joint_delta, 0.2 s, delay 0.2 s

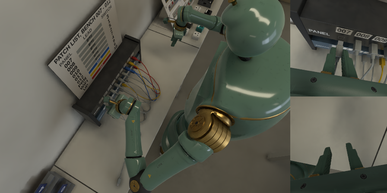R joints 17 46 -12 129 105 -137 66, 376 -298 156, 16 8 -98, 42 -91 0, 33. L joints 35 53 -47 128 47 -93 87, 489 247 175, 70 1 -71, 0 -100 -1, 14. Torso joints 374. Base. Camera 165 437 998, 21 -35 -91, -88 -47 -2

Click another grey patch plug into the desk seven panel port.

L511489500477502509485486
